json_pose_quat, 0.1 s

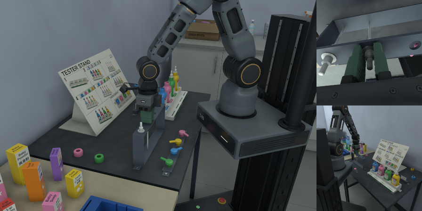R 417 -28 146, 0 0 -100, -58 -81 0, 17. Base. Camera 662 788 609, -30 -85 -44, -95 32 2
{"arm": {"position": [0.417, -0.028, 0.146], "rotation": [0.001, -0.952, 0.305, 0.003], "gripper": 0.017}, "base": [0.000, 0.000, 0.000]}

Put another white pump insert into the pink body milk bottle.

{"arm": {"position": [0.417, -0.028, 0.147], "rotation": [0.001, -0.952, 0.305, 0.002], "gripper": 0.008}}
